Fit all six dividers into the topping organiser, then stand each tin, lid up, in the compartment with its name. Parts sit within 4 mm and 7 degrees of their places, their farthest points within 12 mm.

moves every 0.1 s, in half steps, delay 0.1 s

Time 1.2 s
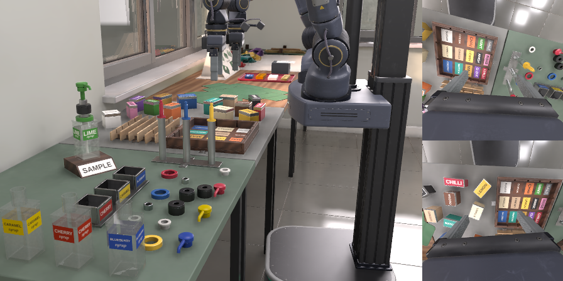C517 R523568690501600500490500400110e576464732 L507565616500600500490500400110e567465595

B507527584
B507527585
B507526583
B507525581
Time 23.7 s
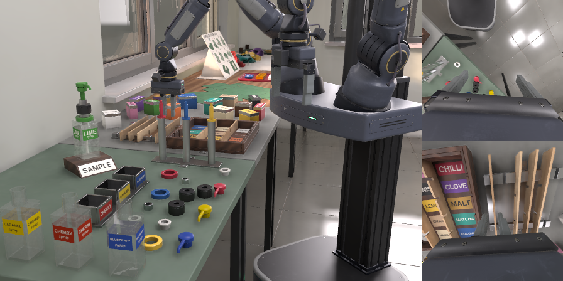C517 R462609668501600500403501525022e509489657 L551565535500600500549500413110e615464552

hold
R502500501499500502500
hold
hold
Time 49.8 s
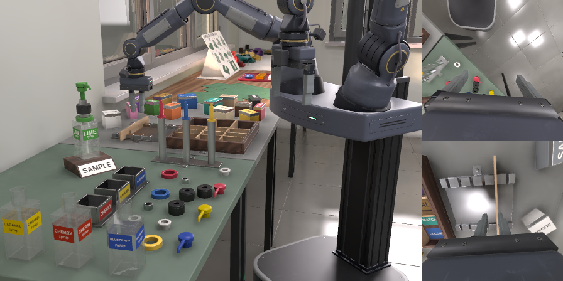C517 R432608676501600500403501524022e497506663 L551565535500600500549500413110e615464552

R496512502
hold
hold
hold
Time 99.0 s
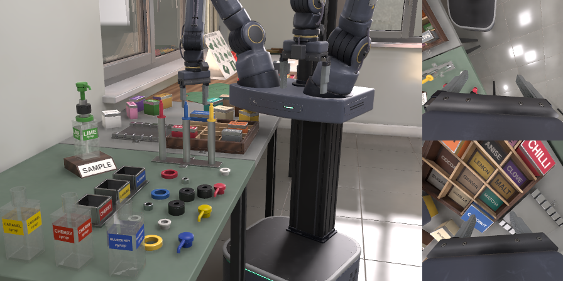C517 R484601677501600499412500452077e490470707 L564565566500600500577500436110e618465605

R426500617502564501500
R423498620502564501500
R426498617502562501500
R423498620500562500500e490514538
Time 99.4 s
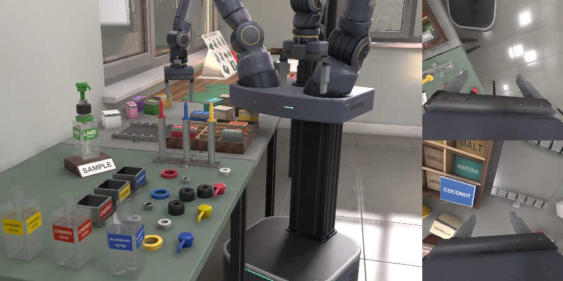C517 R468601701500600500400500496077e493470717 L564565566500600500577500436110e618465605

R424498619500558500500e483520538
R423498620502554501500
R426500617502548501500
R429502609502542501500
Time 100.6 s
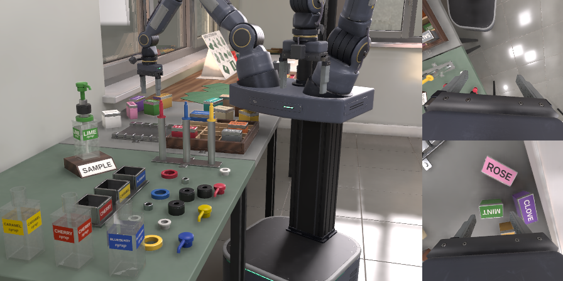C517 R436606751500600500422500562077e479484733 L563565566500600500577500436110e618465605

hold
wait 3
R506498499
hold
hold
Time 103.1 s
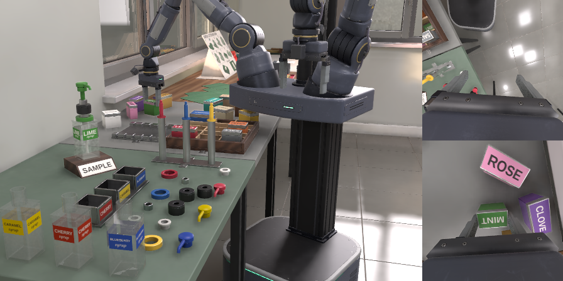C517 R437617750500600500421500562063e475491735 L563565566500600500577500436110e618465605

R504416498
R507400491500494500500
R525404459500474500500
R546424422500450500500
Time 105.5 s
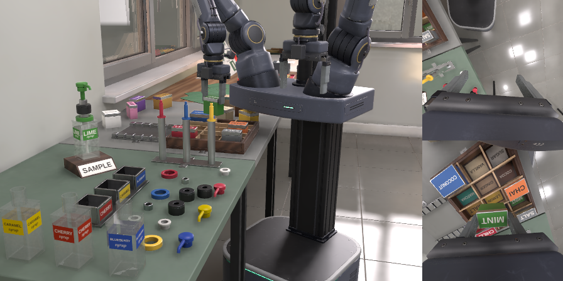C517 R505592649500600500582500443063e482475699 L564565566500600500577500436110e618465605

R586524430500446500500e485548381
R564538448500466500500
R535544472498484499500
R512540491498496499500
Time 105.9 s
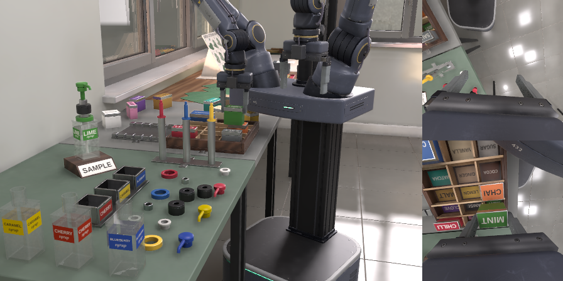C517 R521598635500600501597501474063e479485675 L564565566500600500577500436110e618465605

R500526503
R500512503
hold
hold
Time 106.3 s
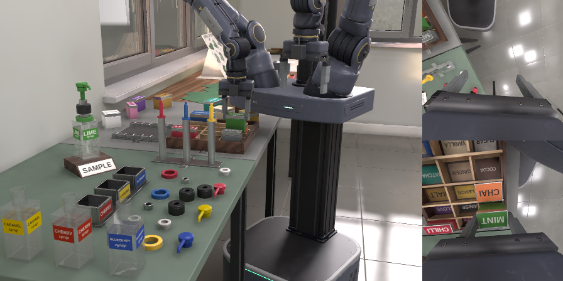C517 R522603635500600500597500475063e479488669 L564565566500600500577500436110e618465605

hold
hold
hold
R498498503
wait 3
R499500502
R497506500
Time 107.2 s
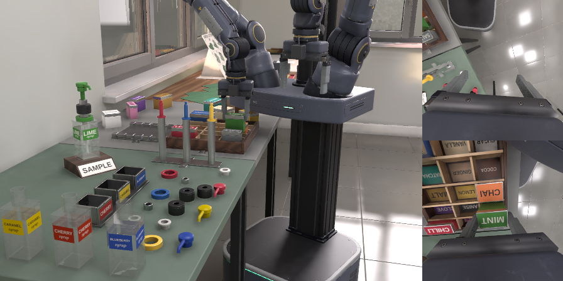C517 R522603635500600500597500474063e479488669 L564565566500600500577500436110e618465605

R497520500
R500532500
R502538501
R500536503
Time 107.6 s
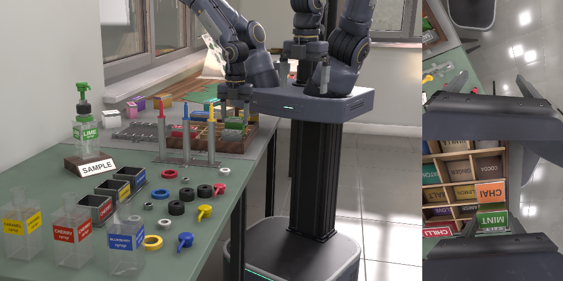C517 R521607635500600500597500474063e478491666 L564565566500600500577500436110e618465605

R500530500
R500522500500500500513
R502512501
hold
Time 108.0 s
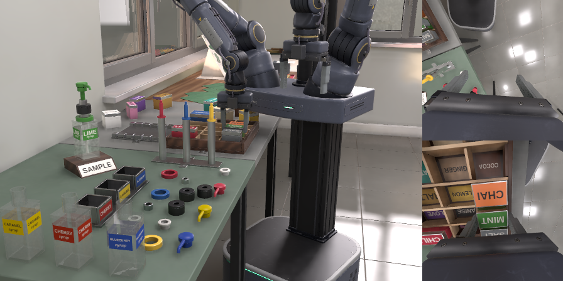C517 R521614634500600500597500474063e478495661 L564565566500600500577500436110e618465605

R500500503
hold
hold
hold
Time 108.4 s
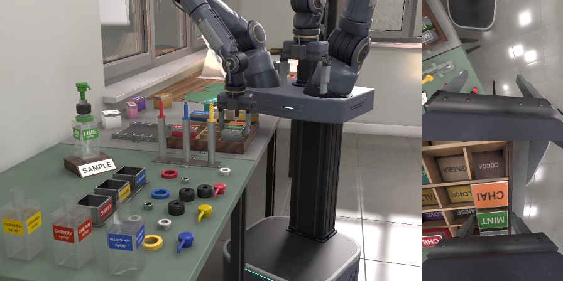C517 R521614635500600500597500474076e478496661 L564565566500600500577500436110e618465605

hold
R502476501e496488518
R499452504500500500483e496470538
R480436520e494454569
R456440539500502500500e490450594
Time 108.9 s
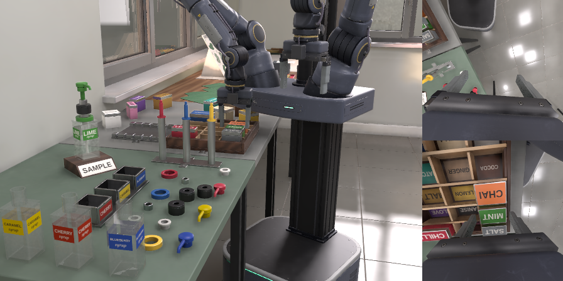C517 R521608635500600500597500475076e478493664 L564565566500600500577500436110e618465605

R428458563500504500500e487456617
R410480579500504500500e489466624
R398492588500506500500e495472626
R399496589500506500500e505474616
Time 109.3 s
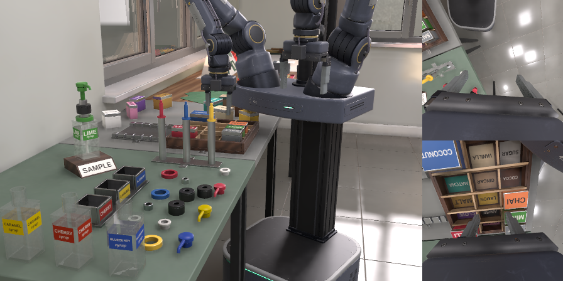C517 R505601648500600500596500472059e475484687 L564565566500600500577500436110e618465605

R402500588500506500500e517478605
R405500591502506501500e527480595
R409498599500508503500e534480586
R419498606500508503500e540480575
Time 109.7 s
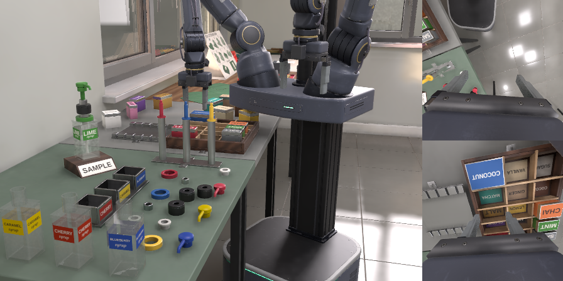C517 R485601667501600500595499467059e478479710 L564565566500600500577500436110e618465605

R429500612502508501500
R437500619502508501500
R447498622500508500500
R458498625500508500500
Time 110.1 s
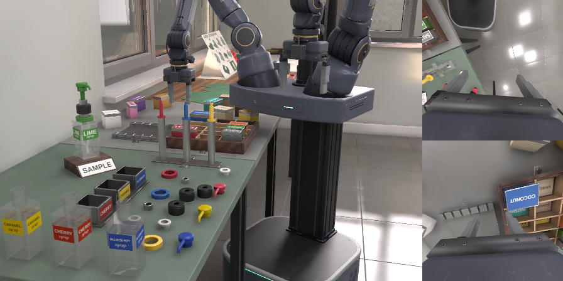C517 R470601690500600500592500461059e487475724 L564565566500600500577500436110e618465605

R461498630502508501500
R466498631502506501500
R466498631502506501500
R466498631502506501500e517510544
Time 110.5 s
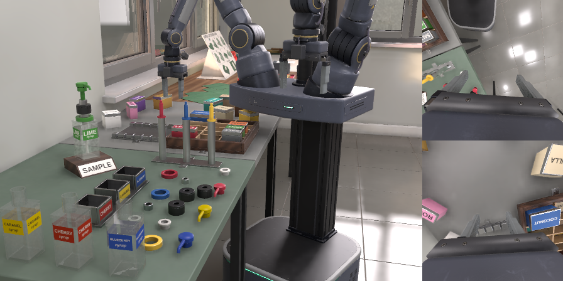C517 R462601716500600500590500456059e494473731 L564565566500600500577500436110e618465605

R467498629500506500500
R468498630500508500500
R468500628502506501500
R467500629502506501500
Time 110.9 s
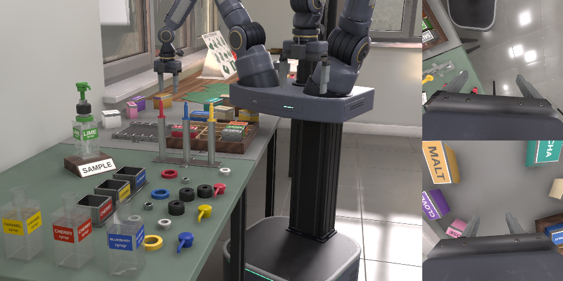C517 R455601743500600500587499451059e497476741 L564565566500600500577500436110e618465605

R467500626500506500500
R469500620500506500500
R473504609
R479510588502502501500
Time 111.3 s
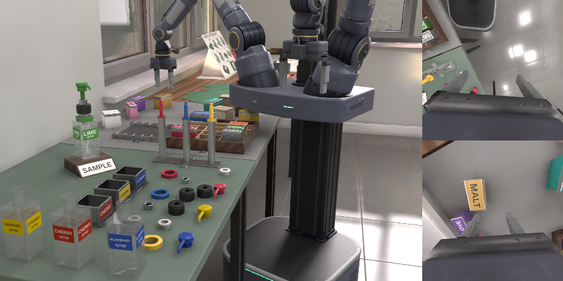C517 R448601768500600499585499448059e497483751 L563565566500600500577500436110e618465605

R484518562
R489522537
R495516516
R501506506
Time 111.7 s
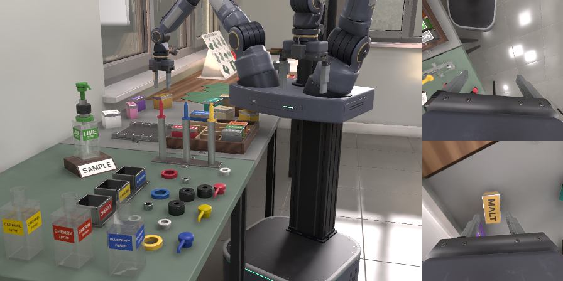C517 R444605780500600499585500447059e496490758 L563565566500600500577500436110e618465605

R503500500
hold
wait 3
R504498498
hold
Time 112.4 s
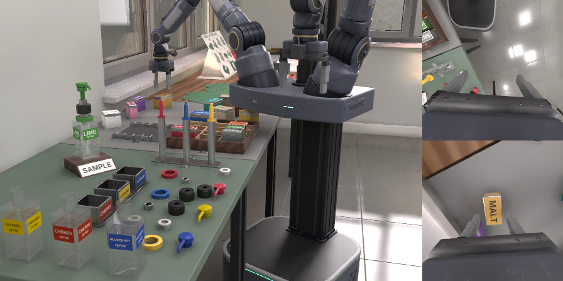C517 R444606780500600500585500447059e495491758 L563565566500600500577500436110e618465605

R502496497
hold
R501498498
hold
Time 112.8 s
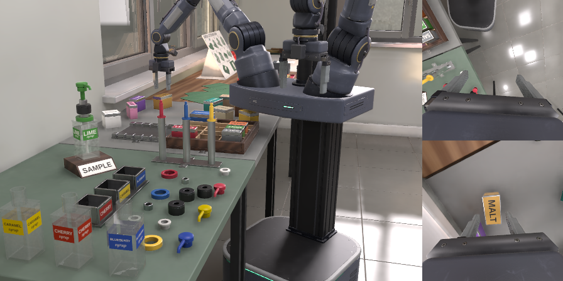C517 R445605780500600500585500447059e495491758 L563565566500600500577500436110e618465605

R503512500
R503536500e492526517
R501552498500502500500e487536520
R501550498
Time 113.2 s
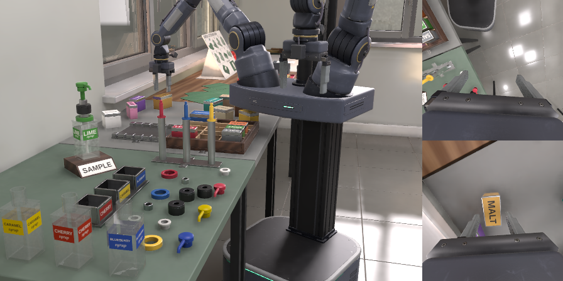C517 R445609780500600500585500447059e494493759 L564565566500600500577500436110e618465605

R503534500
R503516500
hold
hold
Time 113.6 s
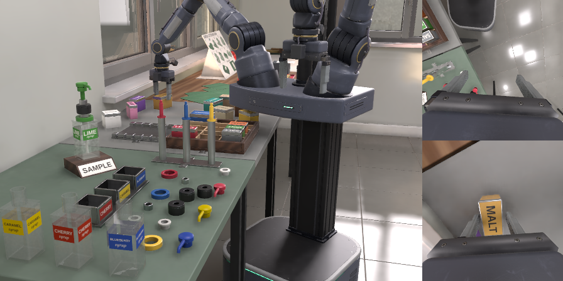C517 R445617780500600500585500447059e492498762 L563565566500600500577500436110e618465605

R502496501500500500480
R502498501
hold
hold
hold
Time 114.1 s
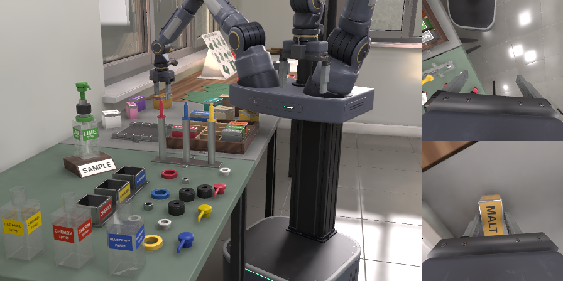C517 R445617780500600500585500447045e492498762 L563565566500600500577500436110e618465605

hold
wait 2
R501474498
R501448498
R501416498
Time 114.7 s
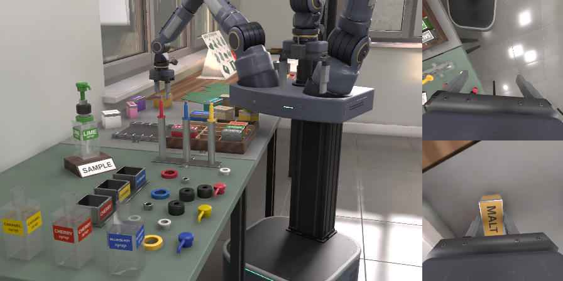C517 R445614780500600500585500447045e492497762 L563565566500600500577500436110e618465605

R506404489
R517404460500510500500
R529422421500520500500
R539454393500526500500
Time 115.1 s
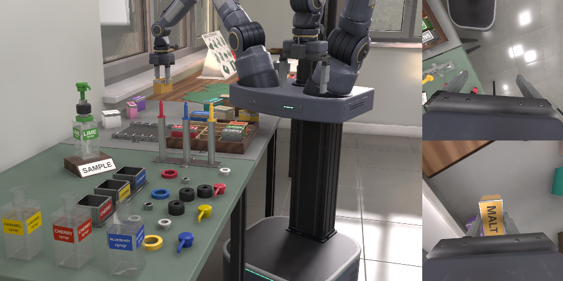C517 R446596774500600500582500443045e498485754 L564565566500600500577500436110e618465605

R542478375500532500500
R543494371498536499500
R543498374498538499500
R545498372498542499500
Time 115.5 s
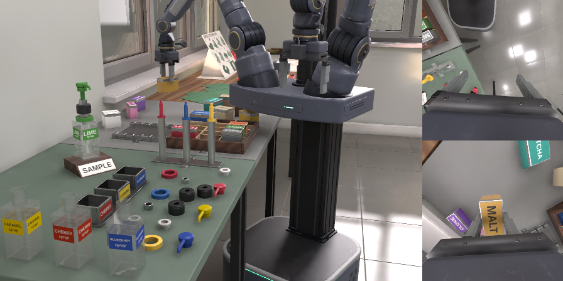C517 R455592749500600500567500426045e502472739 L563565566500600500577500436110e618465605

R546498371500544500500
R544498369499546502500
R543498371497548500500
R543498374497548500500
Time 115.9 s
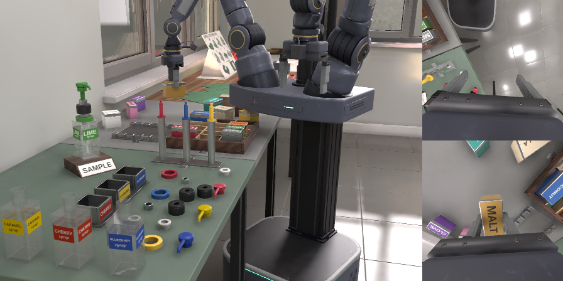C517 R464592722500600501541501409045e504467728 L564565566500600500577500436110e618465605

R543498371498548499500
R544498369498546499500e478508495
R545498372498544499500
R545498372497542500500
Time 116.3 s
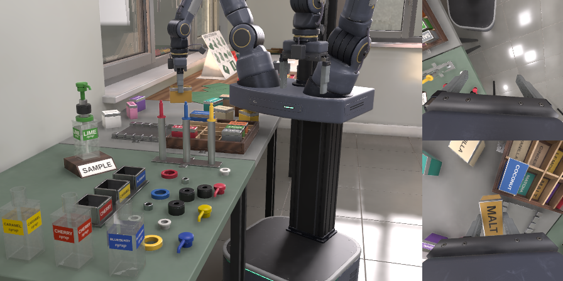C517 R472592696500600500509500400045e503466725 L564565566500600500577500436110e618465605

R543500371497538500500
R543504374498534499500
R541510380498530499500
R535524400498524499500
